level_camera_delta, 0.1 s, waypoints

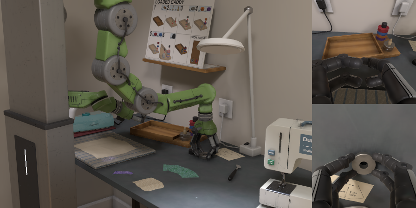R 200 646 1753, 2 100 3, -81 0 59, 32, tips 19 -24 146, 18 23 146, -18 23 145, -18 -23 145. L -61 536 1928, 68 44 58, 65 0 -76, 0, tips 0 0 146, 18 -11 108, -18 -11 108, -18 11 108. Base. Camera 665, 0 24 97, 100 0 0

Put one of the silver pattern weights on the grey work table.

R500502500500500499485t500503499i500495499m500496499r500503499 L499500500500501500500t500500500i500500500m500500500r500500500 B500500500
